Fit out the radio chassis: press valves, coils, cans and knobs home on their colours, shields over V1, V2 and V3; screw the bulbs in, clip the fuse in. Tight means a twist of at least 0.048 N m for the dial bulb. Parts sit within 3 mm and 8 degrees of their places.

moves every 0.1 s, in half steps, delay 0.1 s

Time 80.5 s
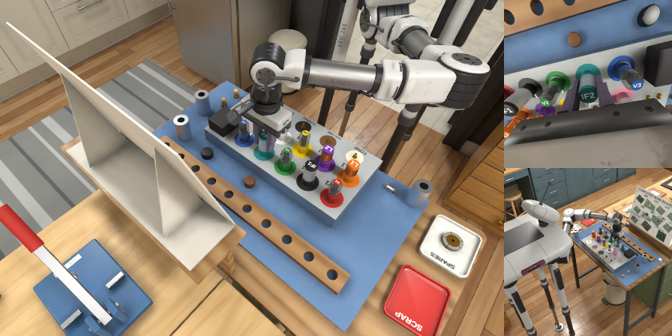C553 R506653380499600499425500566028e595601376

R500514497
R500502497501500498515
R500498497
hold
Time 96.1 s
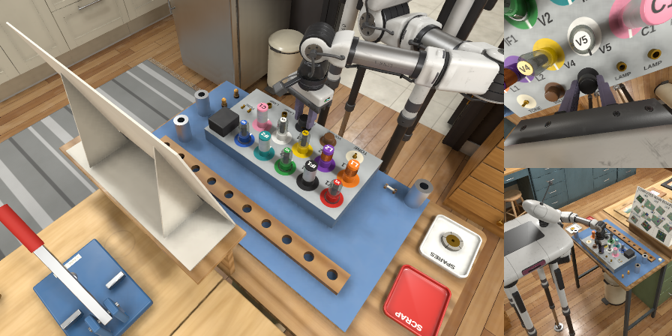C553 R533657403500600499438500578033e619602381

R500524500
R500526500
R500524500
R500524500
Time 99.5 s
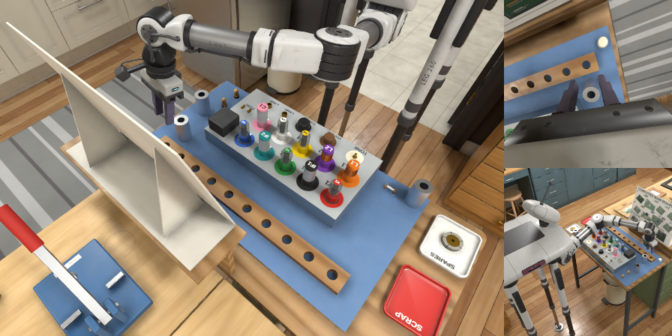C553 R437652397486598487432500574039e534599394

R416574493496498505500
R434562494496498505500
R455546496
R478524496
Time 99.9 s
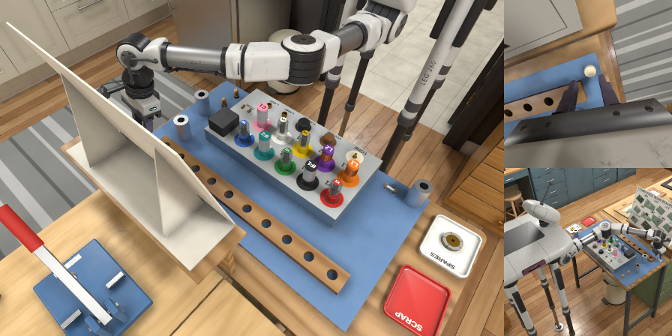C553 R424663397484597485431500573039e524606401

hold
hold
hold
R501512498
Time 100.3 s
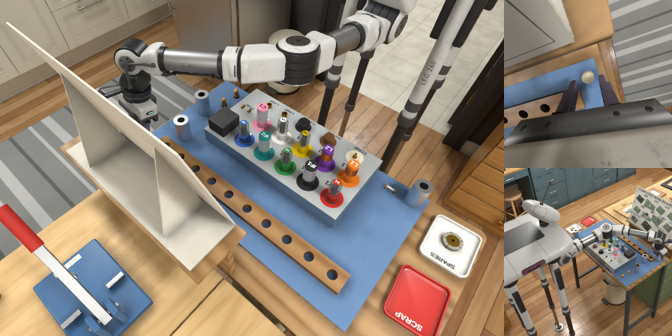C553 R422665396483597484431500573039e522608403

R500524497501500498500
R497530498
R495528496
R495520496
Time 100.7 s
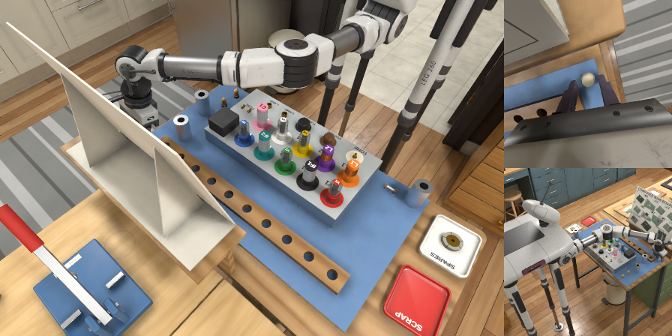C553 R422670396484598485431500573039e521610403

R497514498
hold
hold
R500498500500500500461
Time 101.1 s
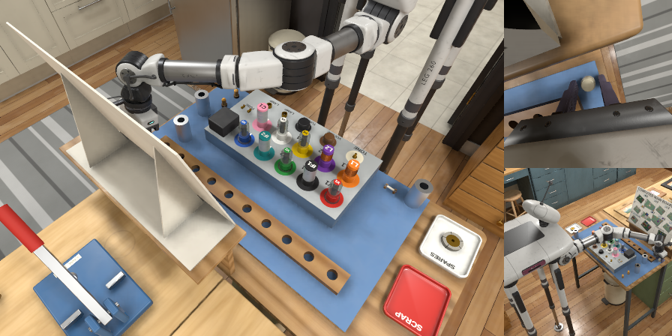C553 R421672395484597485431500573039e520611404

hold
R500500500
hold
hold
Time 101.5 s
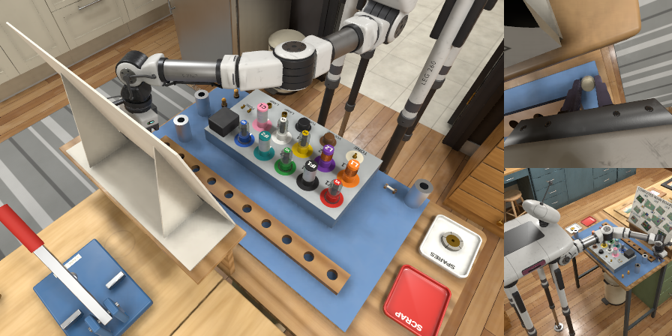C553 R421672395484597485431500573025e520611404

hold
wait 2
R508480499
R522458497
R546432493
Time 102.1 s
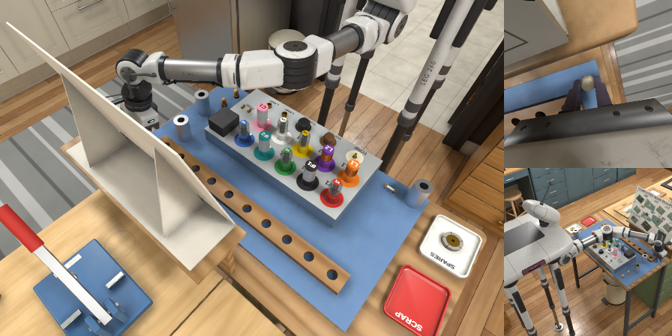C553 R423668395484597485431500573024e522609402

R566418490
R580416489
R585420488
R590424489
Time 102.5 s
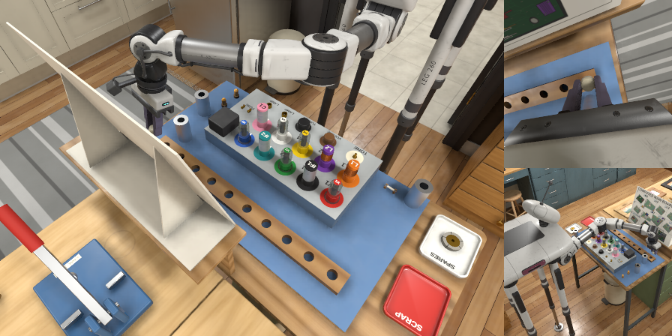C553 R439651393483597484431500573024e537598391

R593430488
R602450486
R611472485
R615488483
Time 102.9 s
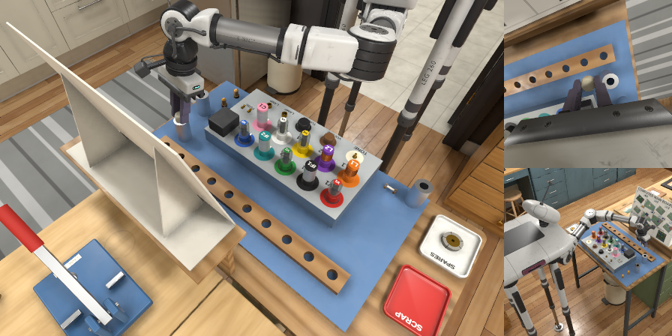C553 R460640390483597484431500573024e557590383

R616496484
R619498484
R619498484502500497500
R616500484
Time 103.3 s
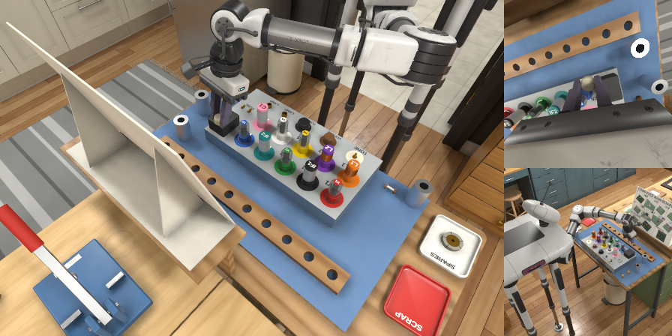C553 R482639387483597484431500573024e576589379

R616500484
R618498485
R618498485
R618500482
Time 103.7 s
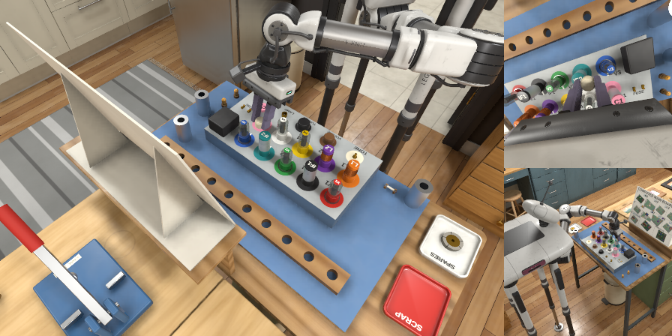C553 R509639384484597484431500573024e607590380

R618500482
R616498484
R616498484
R616506484
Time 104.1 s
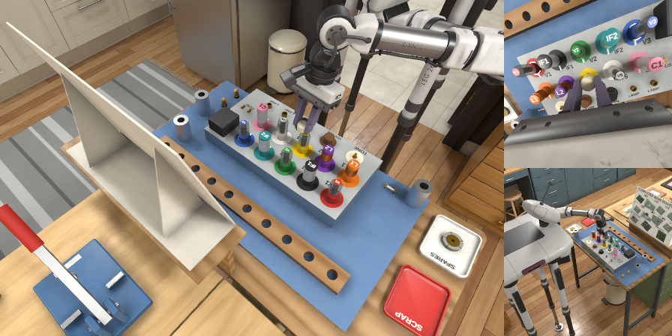C553 R531639381484597484431500573024e625594386

R613516484
R604538487
R593556488
R570556491
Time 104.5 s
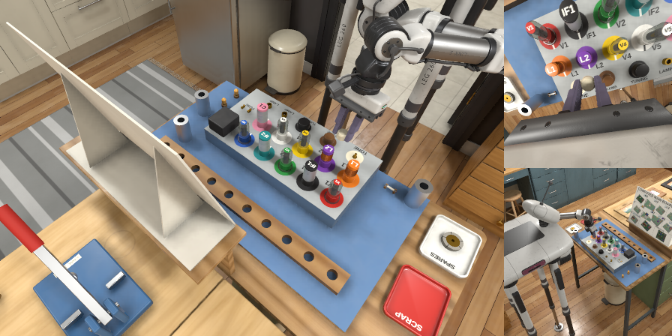C553 R556646378484597484431500573024e652606402

R546542493
R522522497
R507508498
R501500498502500501500
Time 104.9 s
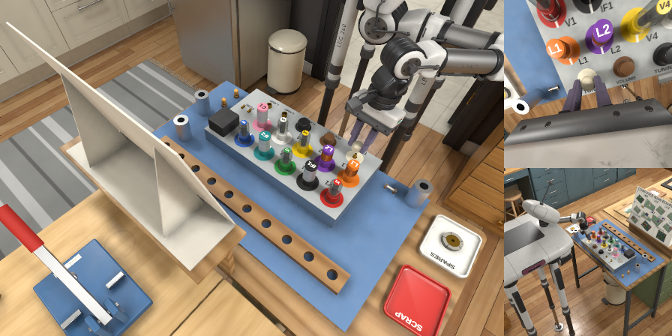C553 R563652377484598484431501573024e657610407

hold
hold
R501512498498500499500
R502524497
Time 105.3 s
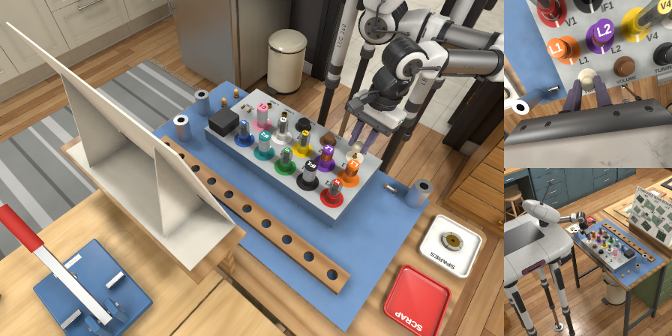C553 R563652377484598485431500573024e657611407

R501528498
R500526500
R500524500
R500524500
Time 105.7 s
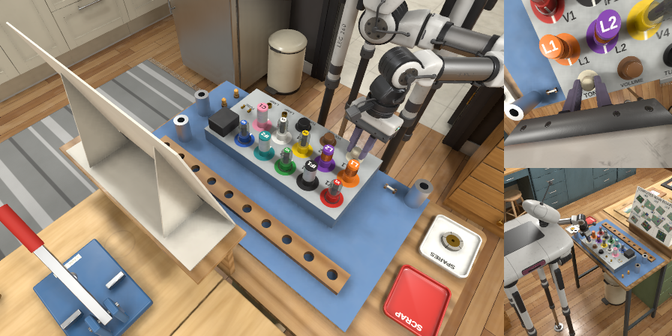C553 R563657377485598485431501573024e657613407

R500520500
R500526500
R500526500501500498500
hold
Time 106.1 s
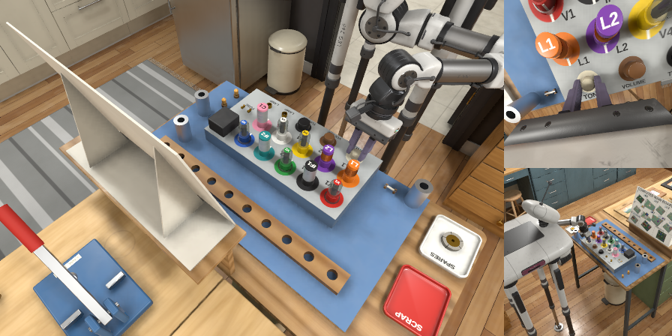C553 R563659377483597483431501573024e658614408

hold
R500512500
R500502500502500497512
R500500500
hold
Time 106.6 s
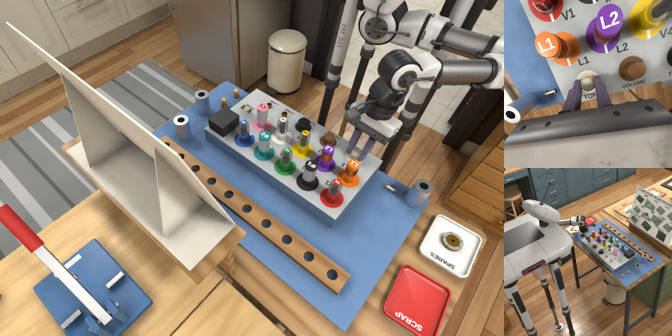C553 R563659377484597484431501572024e658614408

hold
hold
hold
hold
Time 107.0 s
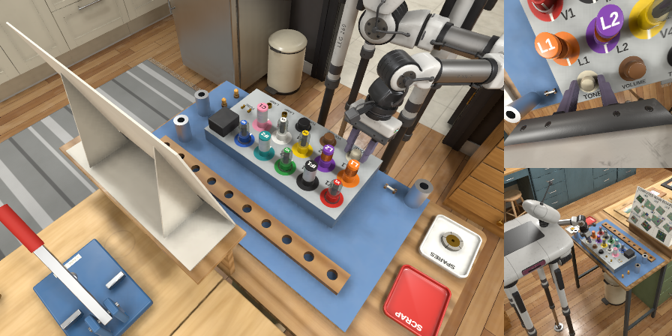C553 R563659377485597484431501573036e658614408

hold
R500482500500500500517
R504464498
R517460488501496498500
R535468474505492496500
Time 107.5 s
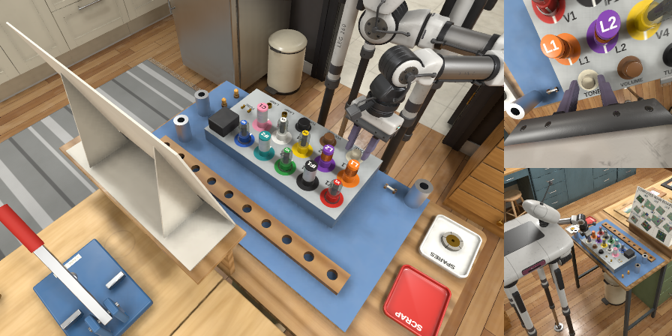C553 R564654376485598484431501572036e658611408

R559482457508486493500
R576496445510484490500
R586504438513482490500
R589508435513480490500
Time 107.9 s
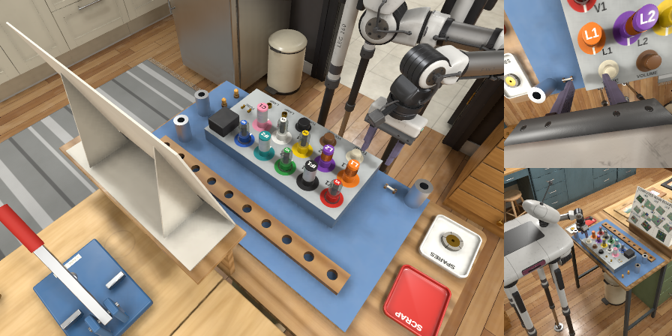C553 R574651369490599488425501566053e660609411

R586508438510480490500
R579506445510482490500
R558504459508488493500
R535504474505492496500
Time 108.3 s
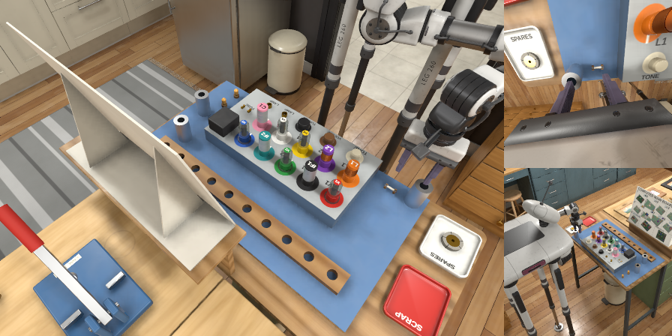C553 R593652356498600496417500555053e662608414

R517502488502496497500
hold
hold
hold
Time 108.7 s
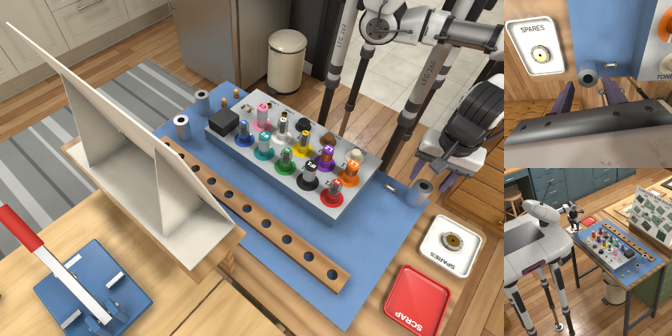C553 R598652353500600499415500552053e661608413

hold
R498516499
R498530499
R500542500
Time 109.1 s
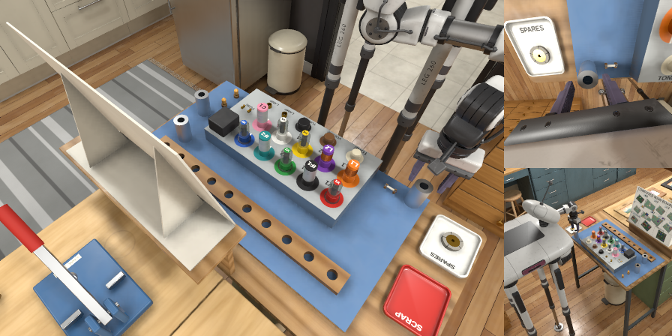C553 R597655352500600499415501552053e661609413

R500546500
R500538500
R500526500
R500512500
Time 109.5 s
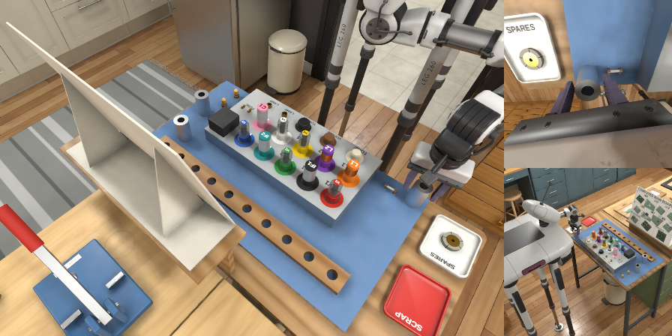C553 R597663352500600499415501552053e662613413

R500504500
hold
R500500500500500500460
R500500500500500500460
R500500500500500500460
hold
R500500500500500500460
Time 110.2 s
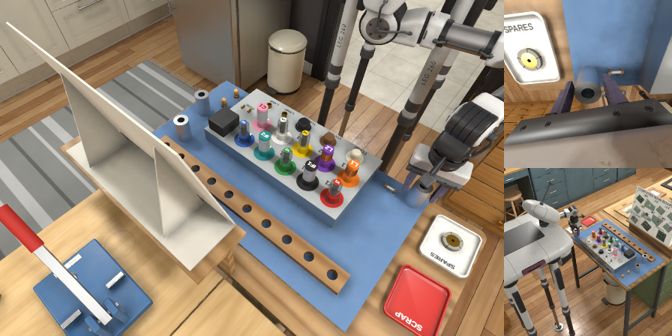C553 R597664352500600499415501552042e662613413

R500500500500500500490
R500500500500500500490
R500500500500500500490
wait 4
R493482499
R481460498
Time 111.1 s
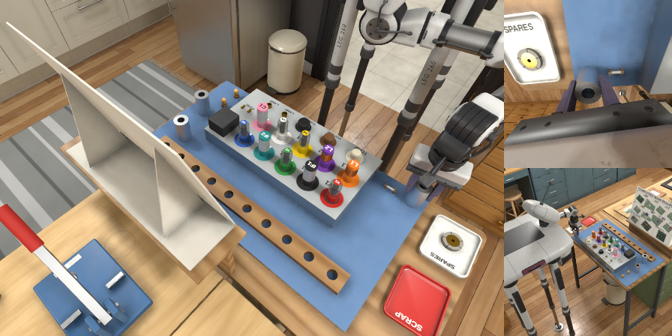C553 R597664352500600499415501552039e662613413

R460438497
R438424495
R425420492
R419424493
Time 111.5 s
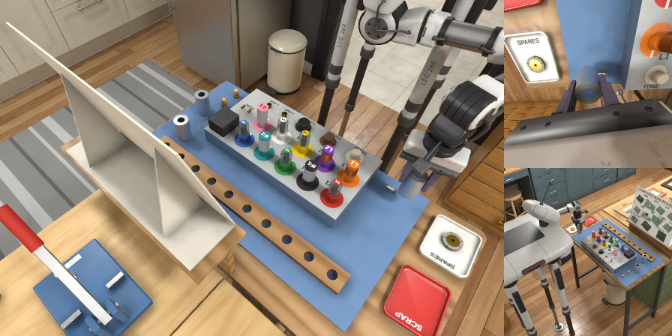C553 R585648351500600499415501552039e654604405

R416428493
R414432494
R406450490
R399468490
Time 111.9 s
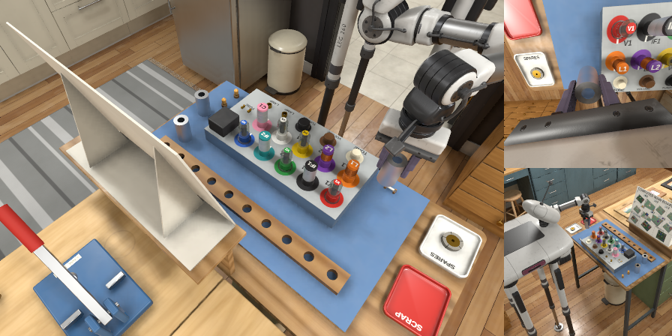C553 R567634349500600499415501552039e641595395

R396488490
R403498491
R429504493
R455504496
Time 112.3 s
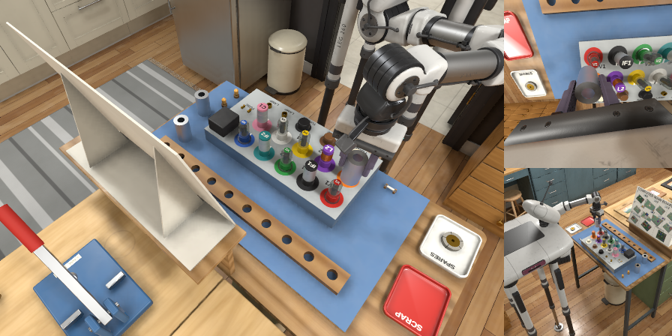C553 R547633347500600499415501552039e625593386

R478502498
hold
hold
hold
R501522498
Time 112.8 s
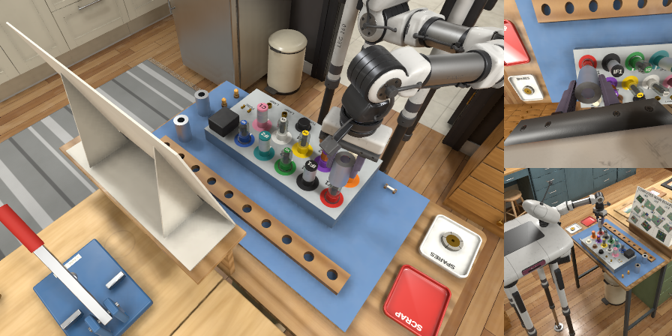C553 R545633347500600499415500552039e623593385

R501544498
R501560498
R500564500
R500554500
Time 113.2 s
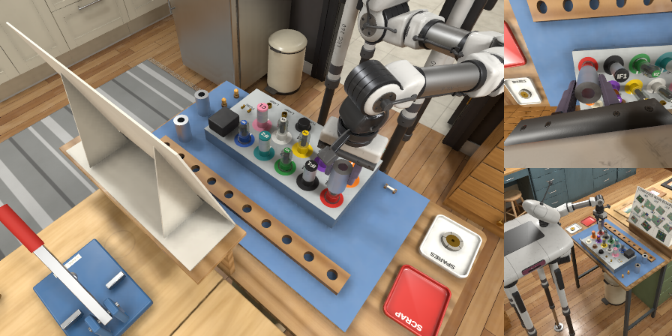C553 R545642347500600499415500552039e625599384

R500538500
R500522500
R500512500
R502504501
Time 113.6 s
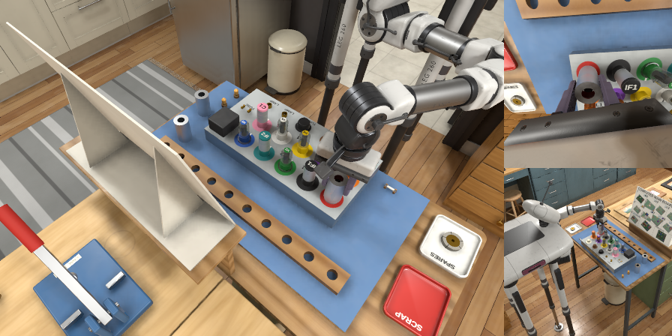C553 R545650347500600499415500552039e625601384

hold
R502502501
R500504500
hold
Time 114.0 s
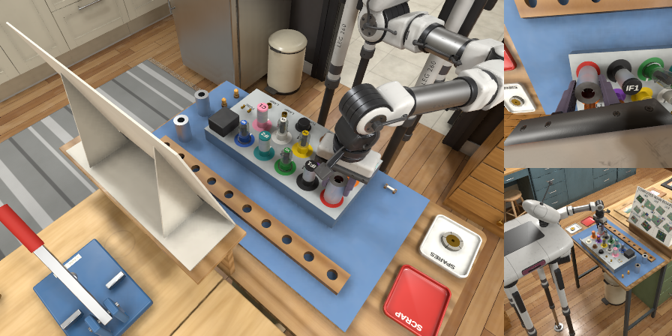C553 R545650347500600499415500552039e626602384

hold
hold
R500510500
R498520499
R498526499
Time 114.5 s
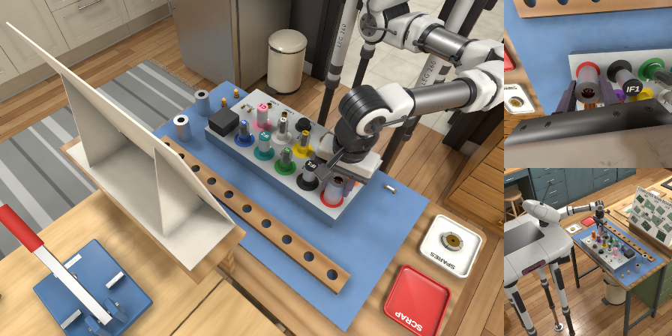C553 R545651347500600499415500552039e626602384

R498534499
hold
R500534500501500498500
R500530500
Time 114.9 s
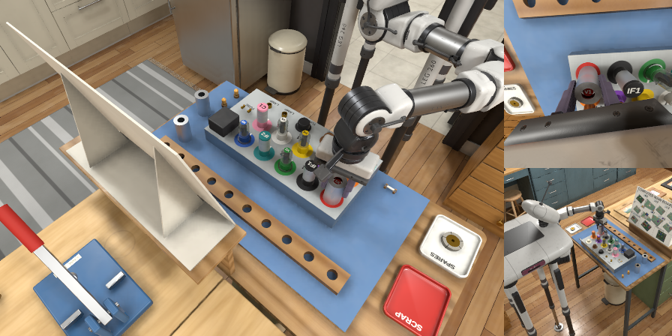C553 R545652347499600498414500552040e626603384

hold
R500526500
R500514500
R500502500501500498512
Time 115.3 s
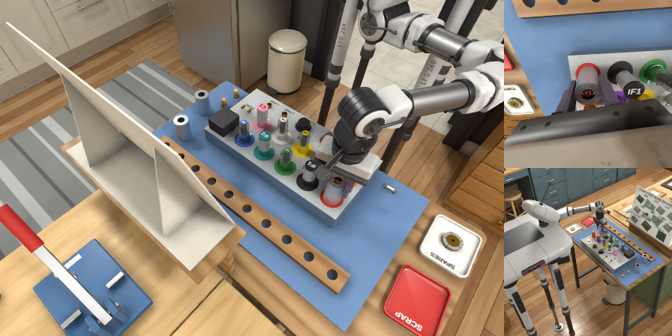C553 R545652347499600499415500552039e626603384

R500500500
hold
hold
hold
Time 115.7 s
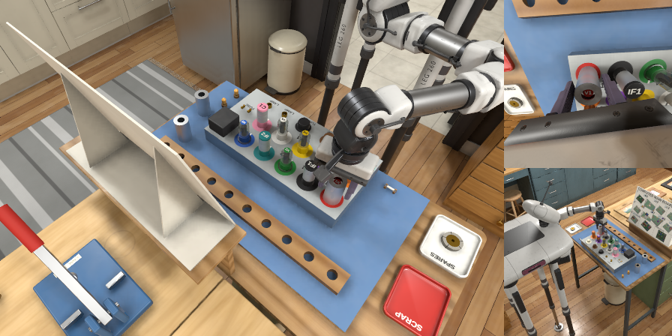C553 R545652347500600499415501552051e625602384

hold
R500480500
R499458502
R488432509
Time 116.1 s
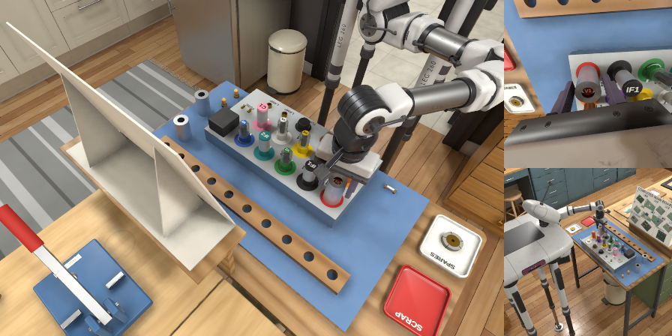C553 R545648347500600499415501552051e625600384

R472418516
R447430532
R425454548
R411480555
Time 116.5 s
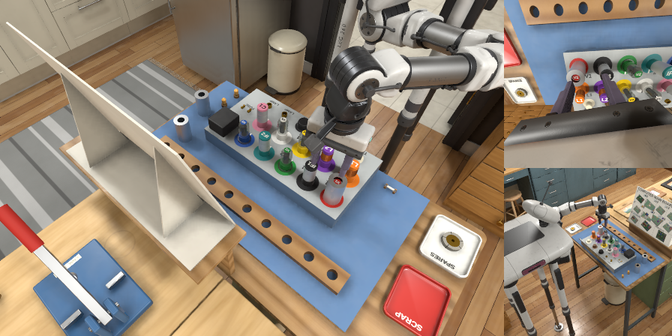C553 R534634353500600499415501552051e617593383

R405494558e431480484
R403502559
R403502559
R402500561
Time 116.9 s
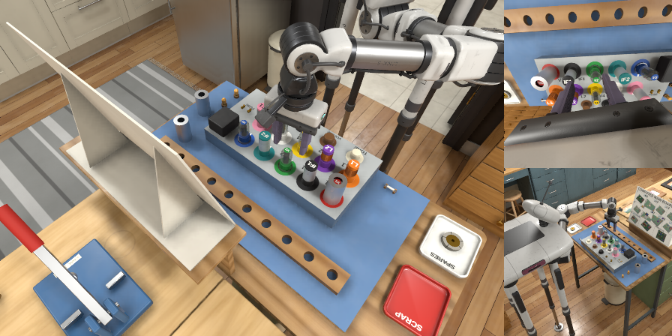C553 R514633366500600499415501552051e601589379

R402502561
R403508559
R405516558
R407526557
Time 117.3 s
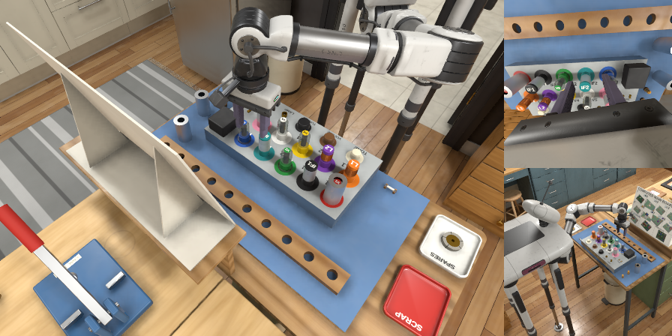C553 R493635378500600499415501552051e581588379

R409534556
R410540554
R411544555
R411544555
